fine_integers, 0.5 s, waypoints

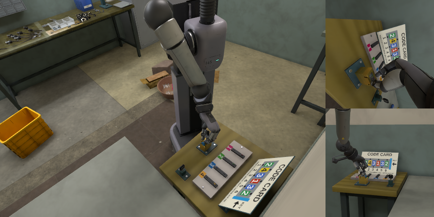R 443 -185 61, 14 -42 -90, 92 39 -4, 5, tips 13 27 105, 13 51 105, 5 37 62, -8 34 55. Base. Camera 847 -413 695, -70 13 -70, 29 95 -11
44316,-18484,6143,15148,23034,-3933,473,1280,2683,10450,1293,5127,10549,513,3705,6179,-826,3381,5510,0,0,0

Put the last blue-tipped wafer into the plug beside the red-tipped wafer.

46103,-18755,7238,11287,24080,-2384,347,1285,2816,10462,1317,5083,10506,514,3698,6251,-824,3381,5522,-5,-5,0
